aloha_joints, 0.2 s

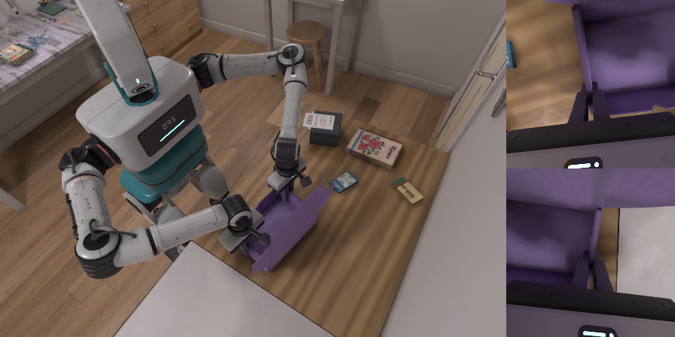R joints 100 25 -108 93 -81 76 -106, 474 -94 821, 0 0 -100, -14 -99 0, 9. L joints 101 31 -110 97 -82 75 -124, 468 134 817, -1 0 -100, -14 -99 0, 9. Torso joints 281. Base. Camera 773 -306 1728, -42 42 -81, 79 61 -10
[1.770, 0.535, -1.926, 1.694, -1.423, 1.309, -2.170, 0.07, 1.743, 0.432, -1.879, 1.627, -1.422, 1.328, -1.847, 0.07, 0.281, 0.000, 0.000, 0.000]

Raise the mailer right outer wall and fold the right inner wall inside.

[1.773, 0.540, -1.928, 1.708, -1.430, 1.307, -2.163, 0.05, 1.746, 0.434, -1.879, 1.633, -1.423, 1.329, -1.835, 0.05, 0.281, 0.032, -0.001, -0.010]
